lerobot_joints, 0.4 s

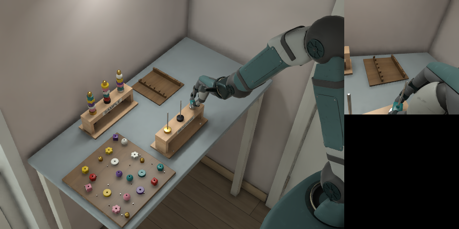R joints 4 21 128 -14 40, 583 -4 101, 26 37 -89, 82 -57 0, 4, tips 16 33 124, 16 60 125, 7 44 69. Torso joints 581. Base. Camera -91 673 1090, 51 -44 -74, -64 -76 2
{"j1.pos": 4.1, "j2.pos": 21.5, "j3.pos": 128.2, "j4.pos": -14.2, "j5.pos": 39.9, "grip.pos": 5, "thumb_x.pos": 15.7, "thumb_y.pos": 32.5, "thumb_z.pos": 124.0, "index_x.pos": 15.8, "index_y.pos": 60.2, "index_z.pos": 125.1, "middle_x.pos": 6.8, "middle_y.pos": 43.5, "middle_z.pos": 69.0, "t1.pos": 581.4, "forward.pos": 0.0, "left.pos": 0.0, "turn_left.pos": 0.0}

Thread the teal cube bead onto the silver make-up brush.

{"j1.pos": 3.6, "j2.pos": 21.3, "j3.pos": 124.6, "j4.pos": -6.6, "j5.pos": 28.4, "grip.pos": 0, "thumb_x.pos": 16.1, "thumb_y.pos": 37.6, "thumb_z.pos": 122.6, "index_x.pos": 16.5, "index_y.pos": 55.1, "index_z.pos": 123.8, "middle_x.pos": 6.7, "middle_y.pos": 43.4, "middle_z.pos": 68.6, "t1.pos": 581.4, "forward.pos": -0.3, "left.pos": 0.0, "turn_left.pos": 0.0}
